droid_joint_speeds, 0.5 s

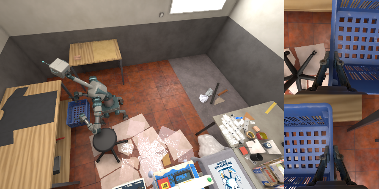R joints 35 -7 -10 125 -12 -108 8, 522 -157 170, 36 -3 -93, -8 -100 0, 10. L joints 55 59 -51 136 36 -85 59, 461 240 161, 33 -2 -94, -8 -100 -1, 10. Torso joints 19. Base. Camera -115 1161 2041, -21 -50 -84, -95 32 5

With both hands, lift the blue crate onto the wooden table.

[0.00, 0.00, 0.00, 0.01, 0.00, 0.00, 0.00, 1.00, 0.00, 0.00, 0.00, 0.01, 0.00, 0.00, 0.00, 1.00, 0.000, -0.084, 0.008, 0.000]
